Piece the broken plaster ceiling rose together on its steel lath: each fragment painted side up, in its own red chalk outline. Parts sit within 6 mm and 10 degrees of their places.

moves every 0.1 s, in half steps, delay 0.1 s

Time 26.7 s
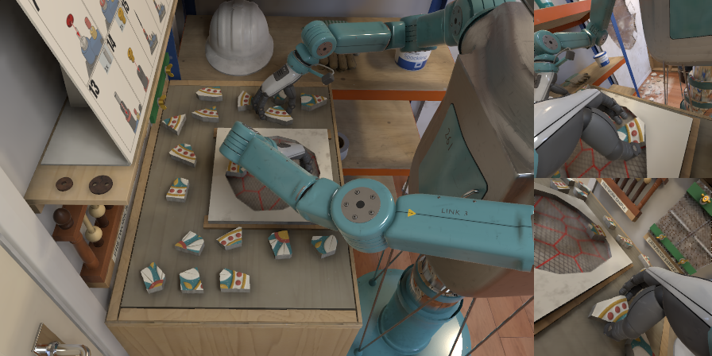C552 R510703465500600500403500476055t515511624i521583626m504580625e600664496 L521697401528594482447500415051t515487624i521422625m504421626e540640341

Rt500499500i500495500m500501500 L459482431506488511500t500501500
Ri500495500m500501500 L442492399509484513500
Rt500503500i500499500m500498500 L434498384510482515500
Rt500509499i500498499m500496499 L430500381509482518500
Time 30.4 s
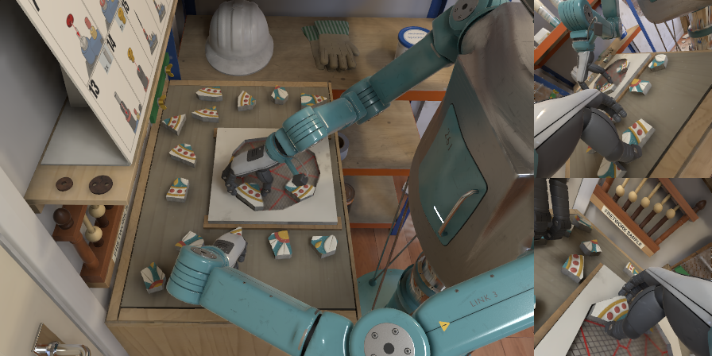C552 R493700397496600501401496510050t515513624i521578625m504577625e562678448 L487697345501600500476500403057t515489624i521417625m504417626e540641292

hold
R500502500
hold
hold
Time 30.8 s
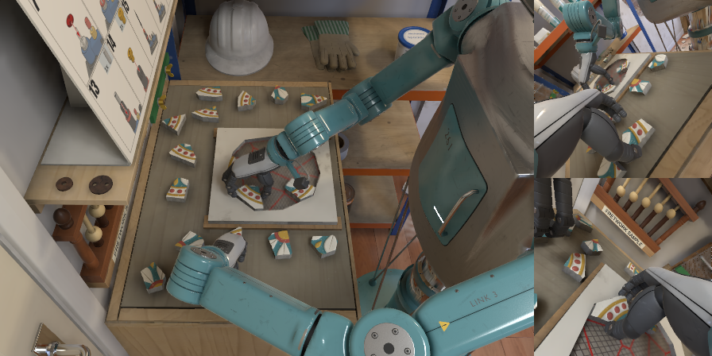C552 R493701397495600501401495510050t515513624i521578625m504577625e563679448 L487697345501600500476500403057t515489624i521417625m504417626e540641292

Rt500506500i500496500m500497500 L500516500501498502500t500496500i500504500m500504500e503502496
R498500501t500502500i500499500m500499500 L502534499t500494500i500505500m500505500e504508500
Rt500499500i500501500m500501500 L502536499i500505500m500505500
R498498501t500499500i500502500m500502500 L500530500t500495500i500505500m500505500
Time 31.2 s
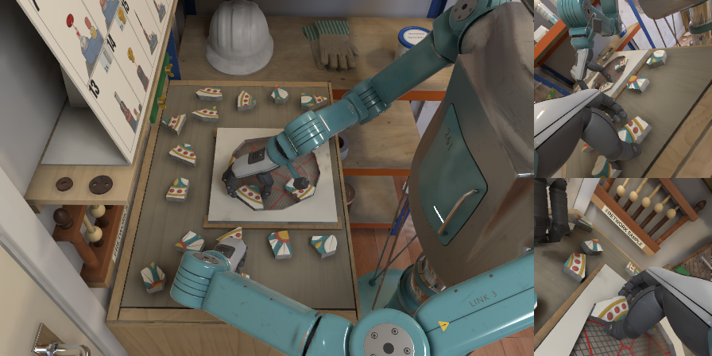C552 R493701397495600501401495510051t515512624i521579626m504578625e563679448 L487701345500600500477500403050t515485624i521421625m504420626e540641292

R500482500t500498500i500502500m500502500 L501518502t500496500i500505500m500505500
R498468501500498500500t500498500i500503500m500503500 Lt500496500i500505500m500505500
R489466501502490499500t500494500i500507500m500507500 Lt500496500i500505500m500505500
R471474502504474500500t500489500i500511500m500512500 Lt500496500i500505500m500506500
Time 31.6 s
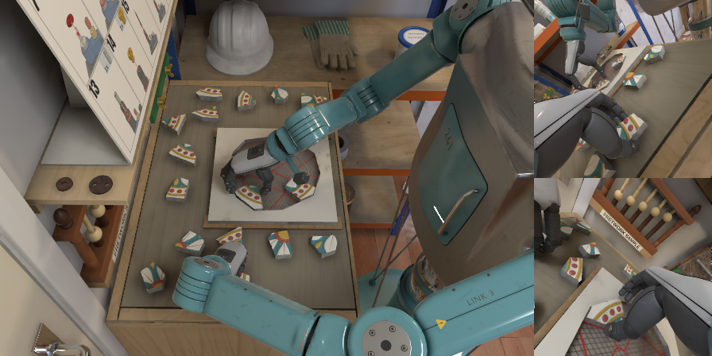C552 R492697397495600501401495509056t515510624i521582626m504581625e562678448 L487704345500600500477500403039t515481624i521427625m504426626e540643294

R441486504509446500500t500491500i500510500m500511500 Lt500496500i500505500m500506500
R413494508512422498500 Lt500501500i501500500m500501499
R399498511513410500500 Lt500495499i500501499m500501499
R399500511513406502500 Lt501491498i500503499m500502499
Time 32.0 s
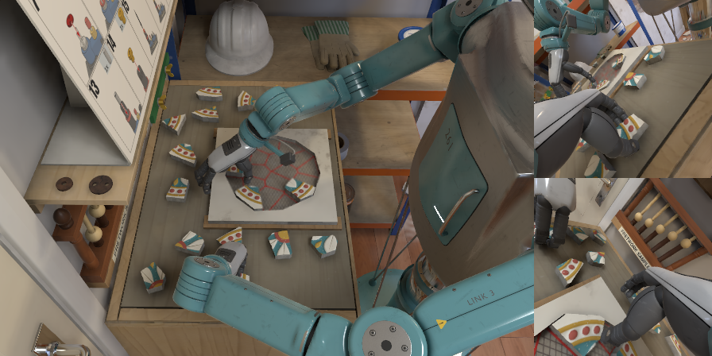C552 R478694398495600506406497465077t515501624i521593626m504592626e554670453 L487704346500600500477500403037t515481625i521430625m504429626e540643294

R410500509510416506500 Li500504499
R423500509508428507500e447430485 Lt500492499i500505499m500504499
R433504506506436508500e449430468 Lt500493499
R447508508504452507500
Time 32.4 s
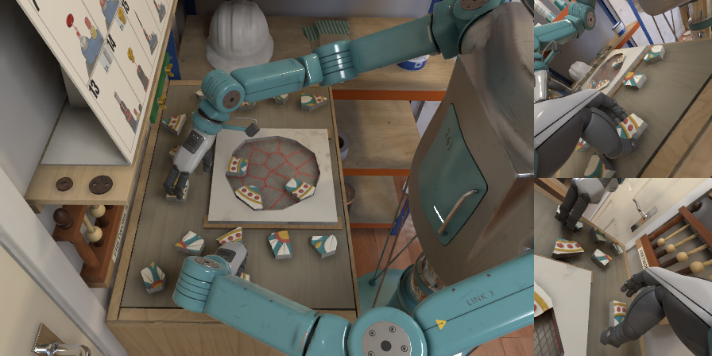C552 R460695401487599509442500418078t515500624i521593626m504593625e542655453 L487704346500600500477500403035t515479624i521430625m504428626e540643294

R466510504503468505500 L500496500
R483508502504484503500 L500476500
L501454502
L507452512500496500500
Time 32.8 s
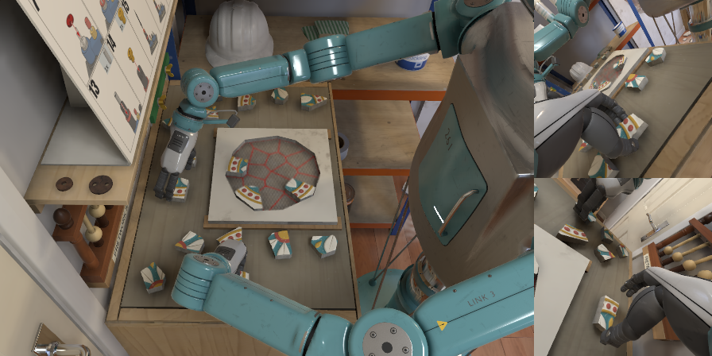C552 R453696401483598508460500408078t515500624i521593626m504593625e535646445 L487701346500600500477500403035t515479624i521430625m504429626e540643293

L513464529500492500500
L528478565500484500500
L542490596500474500500e501504497
L549498614500470500500e498502508
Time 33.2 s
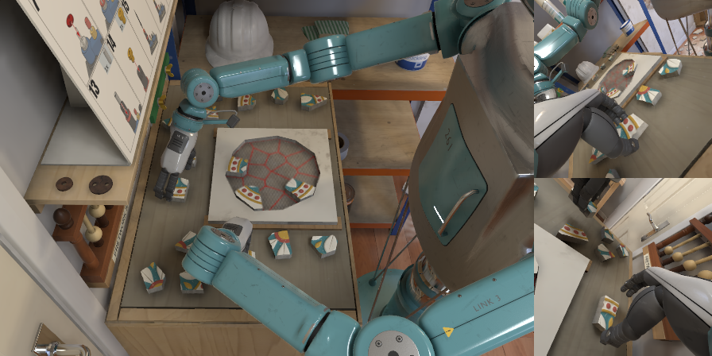C552 R453696401483598508460500408078t515500624i521593626m504593625e535646444 L491694355500600500486500401035t515479624i521430625m504429626e541641290

L551498618500470500500
L552500619500470500500
L553500621502468499500
L553500621502468499500
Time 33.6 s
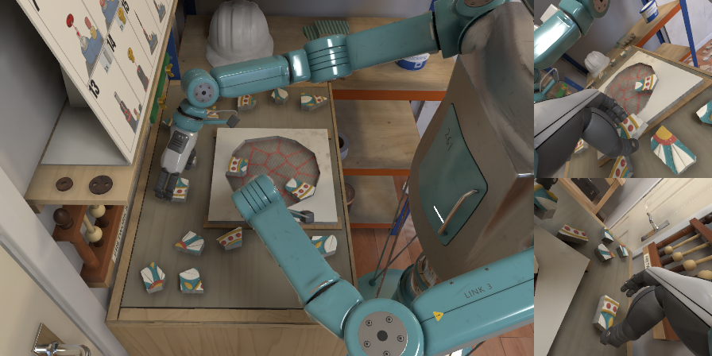C552 R453696401483598508460500408078t515500624i521593626m504593625e535646444 L503694381499600499508499400035t515479624i521430625m504429626e539641295

L552500619502468499500
L552498619500468500500
L551500618501468502500
L550502616501468502500
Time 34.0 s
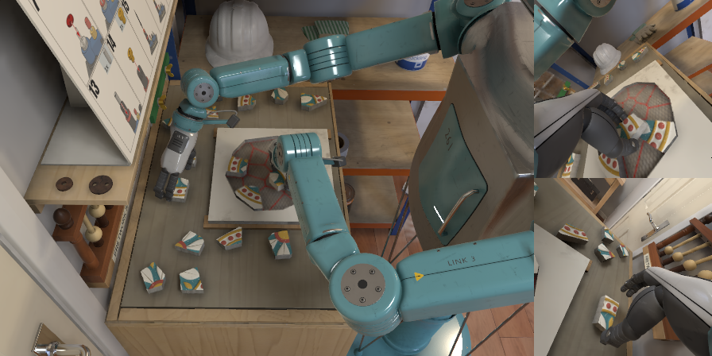C552 R453696401483598508460500408078t515500624i521593626m504593625e535646444 L514694407500600499531499405035t515479624i521430625m504429626e537643311

L546504607502472499500e511510601
L532506578502480499500
L519508544501488502500
L509506518501494502500
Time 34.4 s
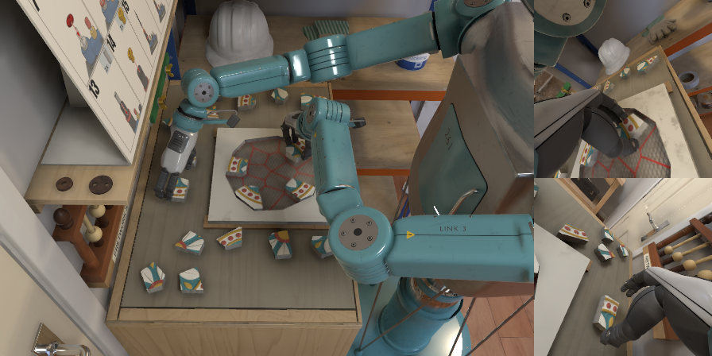C552 R453696402483598508460500408078t515500624i521593626m504593625e535646444 L523695426500600499547500412035t515479624i521430625m504429626e539645331

hold
hold
hold
L496502500501500497500
L494506501
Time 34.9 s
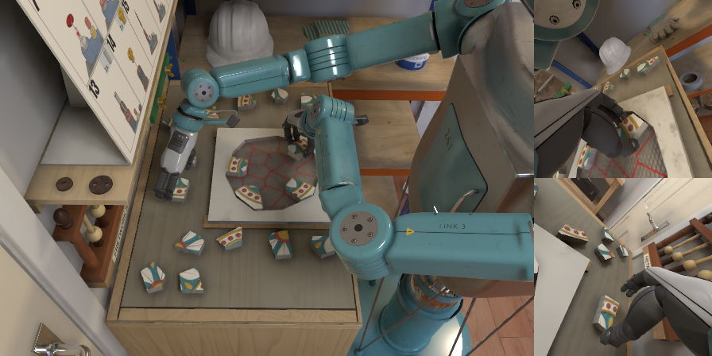C552 R453696401483598508460500408078t515500624i521593626m504593625e535646445 L524696428499600500549500413035t515479624i521430625m504429626e540646333

L496512500
L500516500
L502520499
L503522501
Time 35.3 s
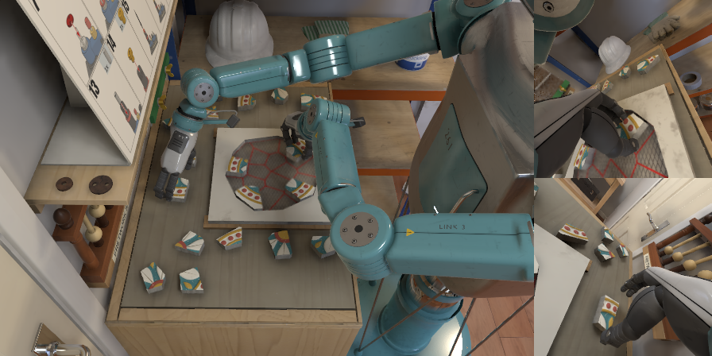C552 R453696402483598508460500408078t515500624i521593626m504593625e535646445 L523698428500600500549500413035t515479624i521430625m504429626e540647333

L503520501
L503514501t499493499
hold
L500502500
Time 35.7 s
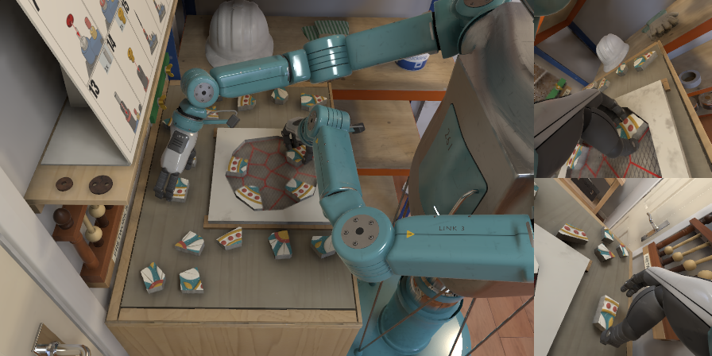C552 R453696402483598508460500408078t515500624i521593626m504593625e535646445 L523702428500600500549500413035t515479624i521430625m504429626e541649334

hold
hold
R500518500498498501500t500503500i500499500m501497500 Lt500494499i500503500m500503499
R500534500t500505500i500496500m501495500 Lt500498500i500501500m500501500
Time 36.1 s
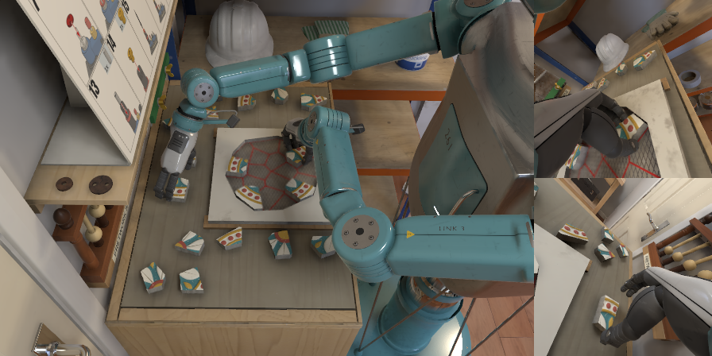C552 R453696401482598508460500408077t515500624i521593626m504593625e535646445 L523702428500600500549500413035t514479624i521430625m504429626e541649334

R500538500 Lt500501500i500499500m500499500
R502530499t500505500i500496500m500495500 L500496500t500501500i500499500m500499500
R500518500t500505500i500496500m500495500 L500480500t500502500i500498500m500498500
Rt500505500m500495500 L499462498t500502500i500497500m500497500
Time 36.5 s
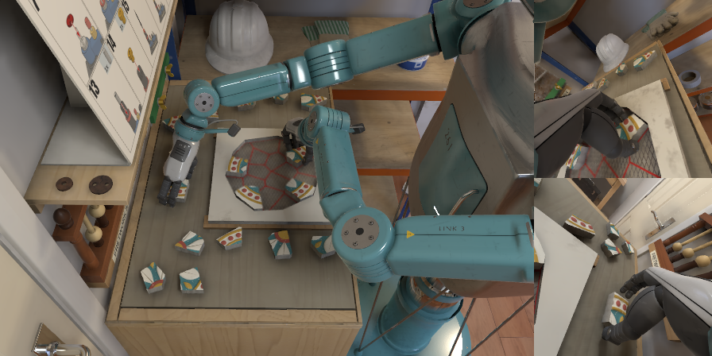C552 R453704401482598507461499408067t515506624i521588626m504587626e536648442 L524702428500600500549500413038t514481624i521429625m504427626e541649334

Rt500504500i500496500m500495500 L492462489t500505500i500494500m500493500
Rt500504500i500496500m500495500 L481470474501500497500i500493500
Rt500504500i500496500m500495500 L464482445502500495500
Rt500499500i500496500m500500499 L447492417503500494500t501502500i500497500e485488422
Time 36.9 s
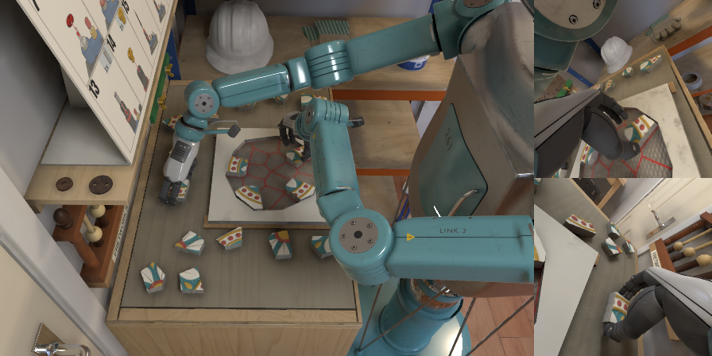C552 R453704401482598507461499408058t515510624i521584626m504582626e536648442 L521694424501600501549500413048t514485624i521423625m504421626e539646331

Rt500499500i500495500 L435498403505500493500t501501500
Ri500495500m500501500 L433500400504500491500
Ri500495500 L435502399504500491500i500499500
Ri500494500 L432500398504500491500
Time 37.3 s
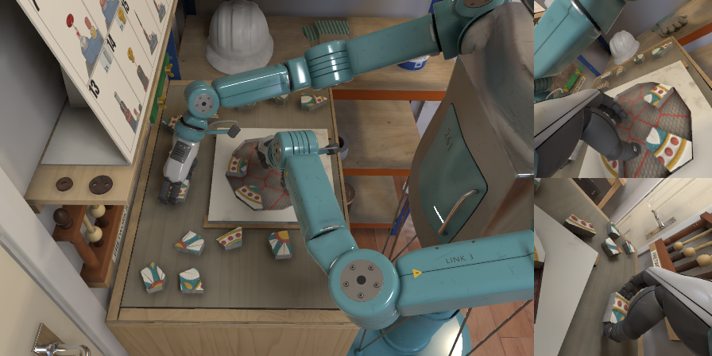C552 R453704401482598507461499408056t515509624i521578626m504583625e536648442 L507694403507600504549500413051t515486624i521421625m504420626e537644313

Ri500494500 L432500398504498491500
Rt500505500i500498499m500499499 L434502397504498491500
Rt500510500i500497499m500497499 L436504401503500494500
R500496500 L440506409503500494500
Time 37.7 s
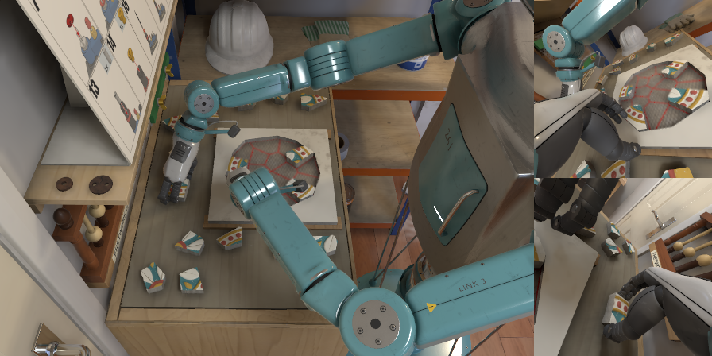C552 R453704401482598507461499408055t515509624i521575626m504582625e536648442 L493694382514599508549500413051t515486624i521420625m504420626e539643300

R500474500t501509499i500495499m500497500 L456510435502500495500
R503454501500498500500i499494499 L475512461501500497500
R515452503500492500500 L489506483
R534464504500484500500
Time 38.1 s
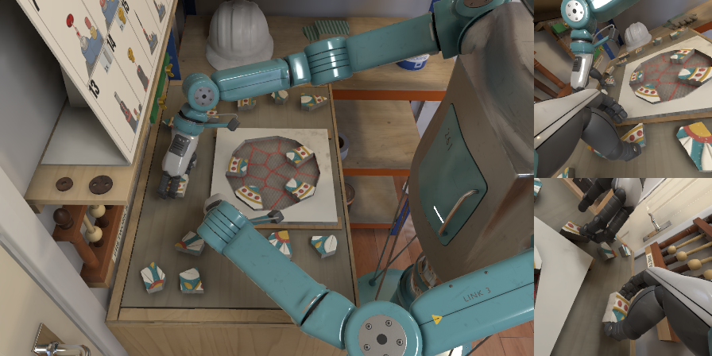C552 R454697402482598507462500408053t515511624i521576625m504581625e536647444 L484696369517598509549500413051t515486624i521420625m504420626e540644296

R569480511499464498500
R602490516499444498500
R622498521500434500500
R627500521500432500500e540524571
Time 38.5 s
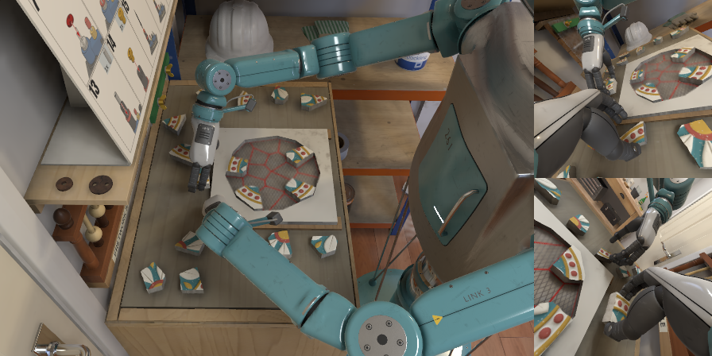C552 R470693404480598501491500400053t515511624i521576625m504581625e541652456 L484696369517598509549500413051t515486624i521420625m504420626e540644296

R628502520499430498500
R628502518501430497500
R628500518501430497500
R626500519501430497500
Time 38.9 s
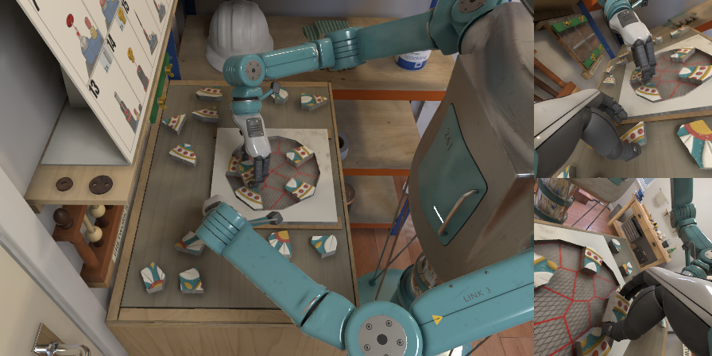C552 R498693407481598492541500409053t515511624i521576625m504581625e550657470 L484696369517598509549500413051t515486624i521420625m504420626e540644296

R623504518499432498500
R615506516498436496500
R584508512500454496500
R549510508501472497500
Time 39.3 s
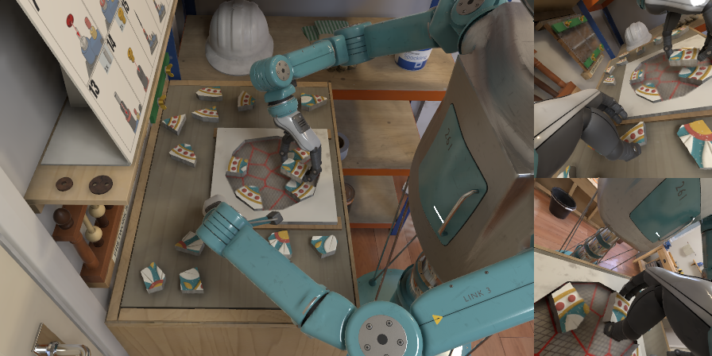C552 R523694410488598485578500437053t515511624i521576625m504581625e557659477 L484696369516598509549500413051t515486624i521420625m504420626e540644296

R522506502t499508500
R507502501499496498500
hold
hold
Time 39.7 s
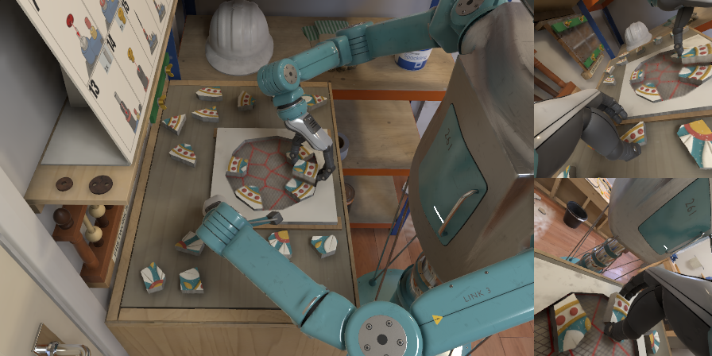C552 R528695411490598484583499444053t515511624i521576625m504581625e558659478 L484696369516598509549500413051t515486624i521420625m504420626e540644296

R498504501501496502500
R498508501503494501500
R498512501501496497500
R498516501497498495500
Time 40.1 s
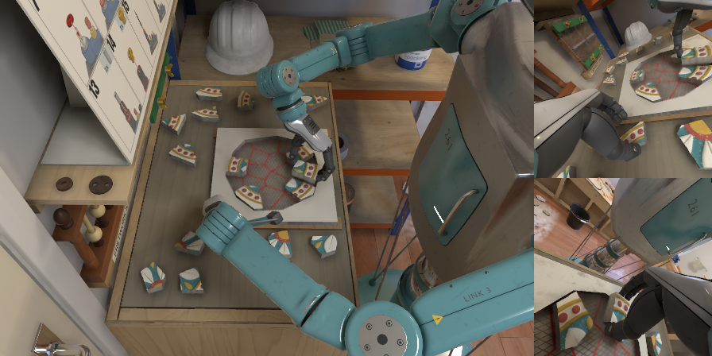C552 R527696411490598484584500446053t514511624i521576625m504581625e558659478 L484696369516598509549500413051t515486624i521420625m504420626e540644296

R498516501497500490500
R497516499497500490500
R497514499497500490500
R500512500
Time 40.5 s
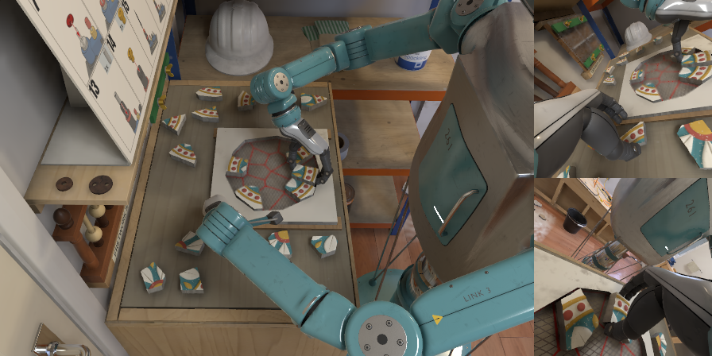C552 R527700411497598482584493447053t514511624i521576625m504581625e558661476 L484696369516598509549500413051t515486624i521420625m504420626e540644296

R500508500498500496500
hold
R500500500500500500500
hold
Rt501506500i500496500 L500504500t500497500i500503500m500503499
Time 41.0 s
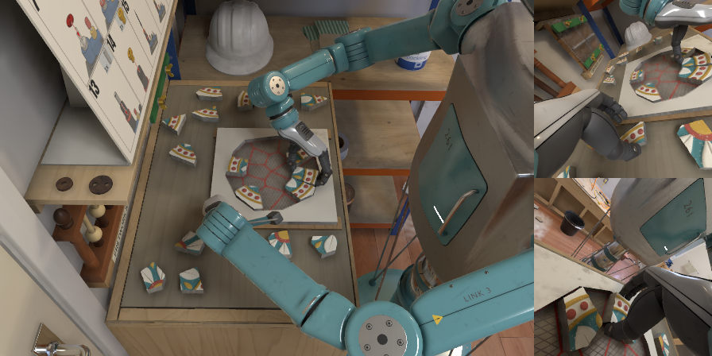C552 R527701411499598481584490447053t514511624i521576625m504581625e558661475 L484696369516598509549500413051t515486624i521420625m504420626e540644296

Rt500502500i500499500m500499500 L500518500t500495500i500505500m500506499e499502503
R502500499t500499500i500501500m500501500 L500532500t500495500m500505500
Rt500499500i500502500m500502500 L500536500502502499500t500495500i500505500m500505500
R502498499t500498500i500502500m500502500 L500532500t500496500i500504500m500504500
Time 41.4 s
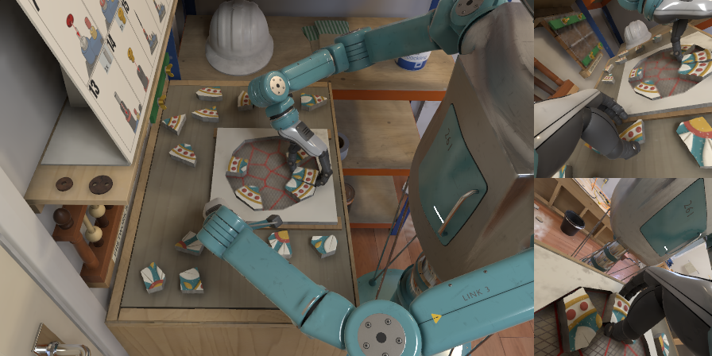C552 R527701411499598481584490447054t514510624i521577625m504581625e558662475 L484699369517598509549500413043t515483624i521424625m504425625e540645297

R500482500t500498500i500503500m500503500 L500518500500500500500t500496500i500504500m500505500
R498464501500502500500t500495500i500507500m500506500 Lt500496500i500504500m500505500
R494464501500510500500t500496500i500509500m500505500 Lt500496500i500504500m500505500
R488472502502526499500t501498500 Lt500496500i500504500m500505500
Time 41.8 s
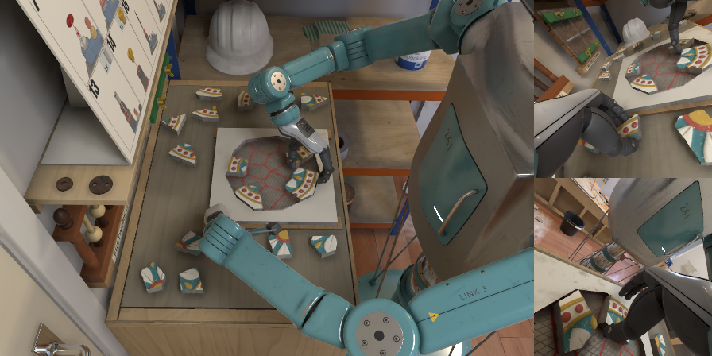C552 R527697411499598481584491447061t514507624i521581625m504585625e557660476 L484704369517598509549500413033t515478624i521429625m504430625e541647298

R470482507504554498500i500504500 Lt499500500i500504500m500505500
R454490511504580500500 Lt500497500i500501500m500500499
R446496513505594497500e536492542 Lt500493498i499503499m500500499
R443496517505598497500 Lt501490498m500500499
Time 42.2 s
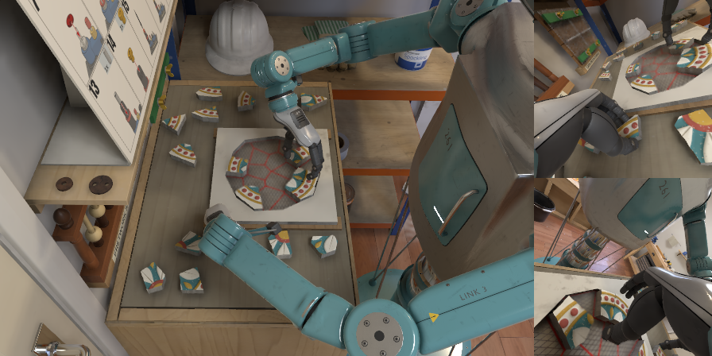C552 R521693412493599485558492419068t515505624i521588625m504588625e561659481 L484704369517598509549500413030t515478625i521432625m504434625e541647298

R441496525503598496500 Li500505499m500503499
R440496532503600496500 Lt500492499m500504499
R438496542502600495500
R438496549502600495500 L500496500
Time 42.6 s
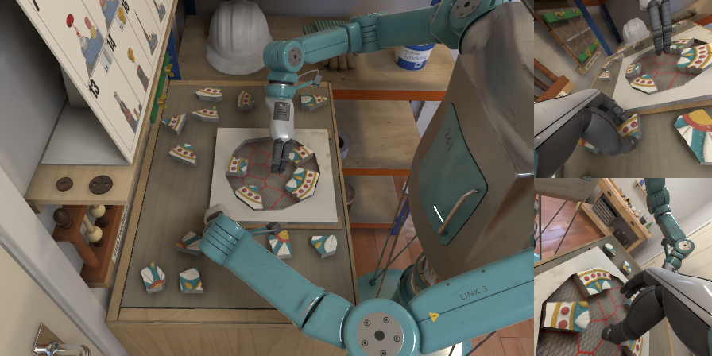C552 R508692418489599496489494401068t515505624i521588625m504588625e568657488 L484704369517598509549500413028t515475624i521432625m504433625e541647298

R438496558500600496500 L500476500
R436496568500600496500 L498454501500498500500
R436496579498600496500 L499452507500490500500
R436496588498600496500 L500462518500478500500
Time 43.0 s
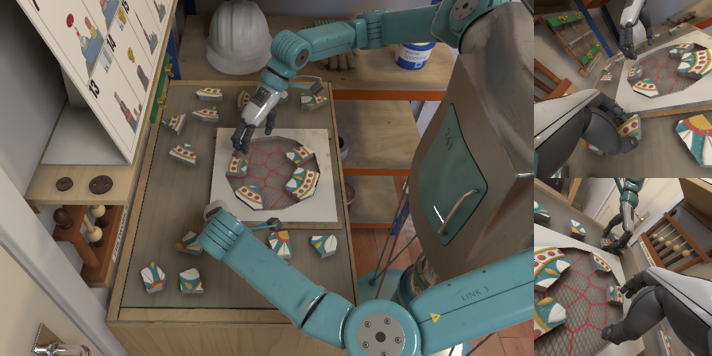C552 R495691431493600502425497434068t515505624i521588625m504588625e571657490 L484699369517598510549500413028t515476625i521432625m504433625e540645297

R439498594497598495500 L503480539500458500500
R440498595495594496500 L501492558500438500500
R443498596496592497500 L503498569500428500500
R445498597497588499500 L505498572500424500500
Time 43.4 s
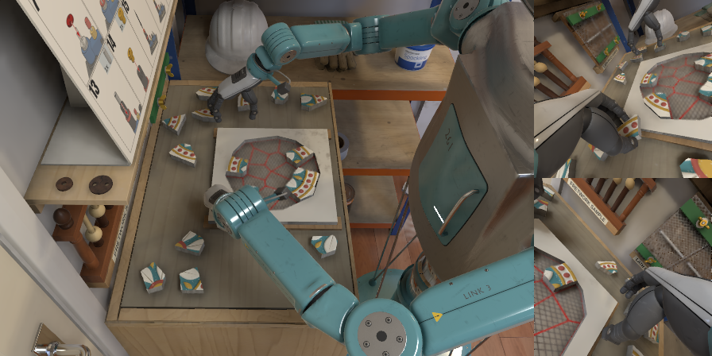C552 R482690450499600502400499500068t515505624i521588625m504588625e568660487 L485694377514598513572499431028t515476625i521432625m504433625e539642296

R455498581499572498500 L504498575501420502500
R472500554499548498500 L503498578501414502500
R486500528500524500500 L503500578501414502500
L505502577500416500500e503490637
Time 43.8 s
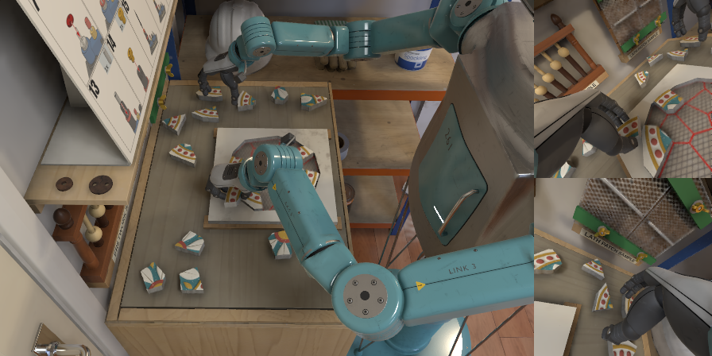C552 R473690467500600499414500550068t515505624i521588625m504588625e561660481 L485693393504598519598500483028t515476625i521432625m504433625e538646312

R499500503502502499500 L503506562500432500500e505474620
L500508538498456501500e511480585
L500508518500478500500
hold
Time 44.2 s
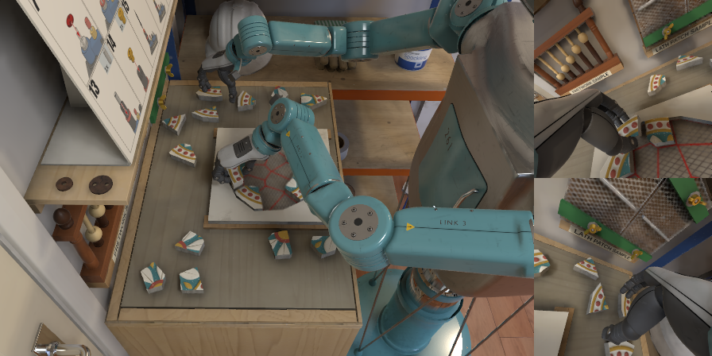C552 R472690469500600500416500554068t515505624i521588625m504588625e560659480 L486695406494598518595500531028t515476625i521432625m504433625e540643337

hold
hold
L499504498
L496508497500502500500
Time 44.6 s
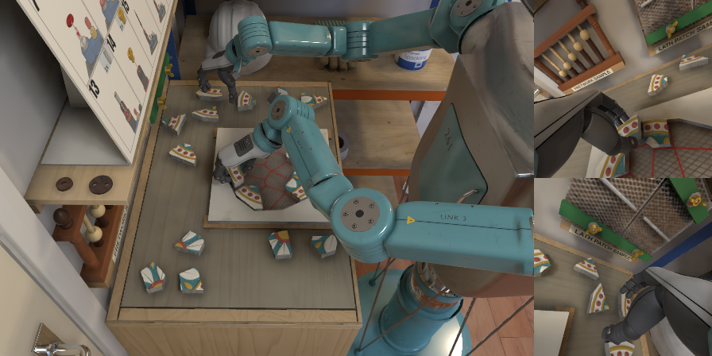C552 R473690468500600500416500553068t515505624i521588625m504588625e560659480 L486695407494598518594500534028t515476625i521432625m504433625e540643339

L496514497
L499516498
L503510501
L504504503498500501500
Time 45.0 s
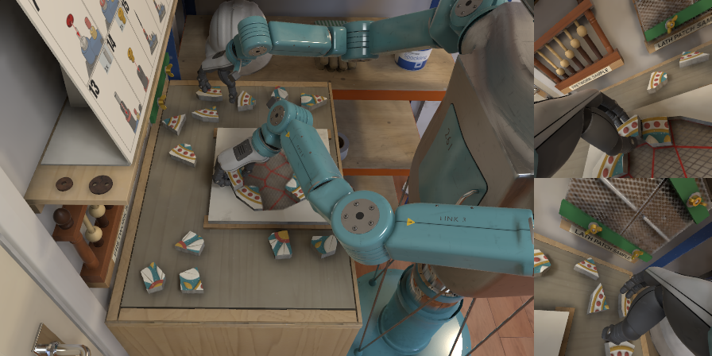C552 R473690468500600500415500553068t515505624i521588625m504588625e560659480 L485698407494598518594500533028t515476625i521432625m504433625e541644338

L504506503496500505500
L504510503490500507500
L502512504489500508500
L502512504490500507500
